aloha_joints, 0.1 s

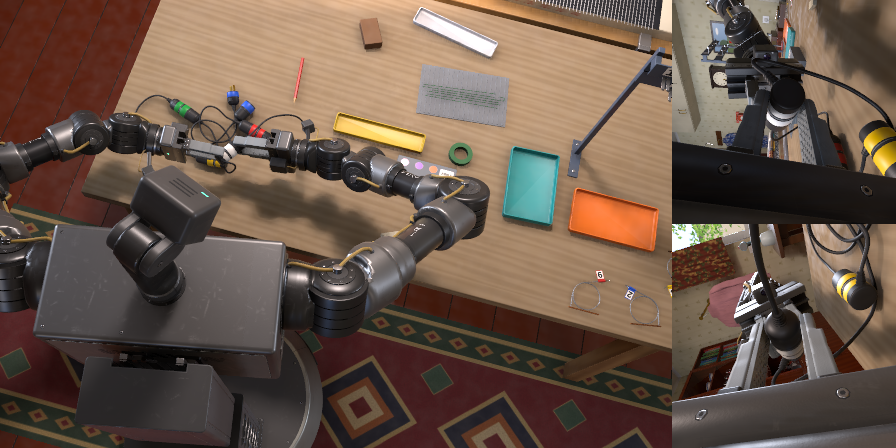R joints 56 44 -94 105 1 18 -34, 475 -42 110, 13 98 -14, -5 -14 -99, 29. L joints 48 36 -75 97 -22 30 128, 452 5 108, -11 -99 -9, 13 7 -99, 27. Torso joints 712. Base. Camera -220 -224 1571, 34 -2 -94, 7 -100 5
[0.830, 0.632, -1.317, 1.695, -0.392, 0.531, 2.226, 0.25, 0.978, 0.770, -1.641, 1.836, 0.017, 0.312, -0.589, 0.26, 0.712, 0.000, 0.000, 0.000]

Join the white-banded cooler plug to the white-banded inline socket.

[0.830, 0.633, -1.320, 1.695, -0.396, 0.538, 2.222, 0.46, 0.976, 0.771, -1.639, 1.834, 0.020, 0.312, -0.584, 0.00, 0.712, 0.000, 0.000, 0.000]
